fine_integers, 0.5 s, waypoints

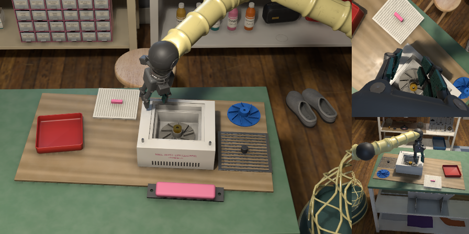R 875 28 146, 16 -26 -95, -88 -48 -1, 50. Base. Camera 717 1304 1332, 5 -71 -70, -100 -8 2
87461,2829,14591,25468,-15164,4082,4988,0,0,0

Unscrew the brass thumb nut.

81083,7293,13792,22885,-20731,1204,4990,1,0,0
